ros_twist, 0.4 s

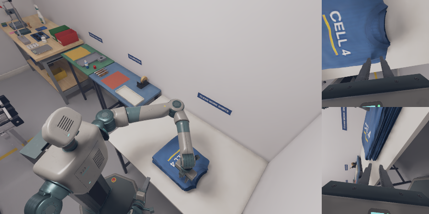R 366 119 89, -8 92 -39, 4 -39 -92, 28. L 582 201 128, 0 0 -100, 91 -42 0, 34. Base. Camera 586 -242 1276, -23 63 -74, 94 34 0

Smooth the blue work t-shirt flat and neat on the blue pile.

right_twist: {linear: {x: 0.000, y: 0.000, z: 0.000}, angular: {x: 0.00, y: 0.00, z: 0.00}}
right_gripper: {position: 0.028}
left_twist: {linear: {x: -0.001, y: -0.002, z: -0.001}, angular: {x: 0.00, y: 0.00, z: 0.00}}
left_gripper: {position: 0.034}
cmd_vel: {linear: {x: 0.000, y: 0.000}, angular: {z: 0.000}}
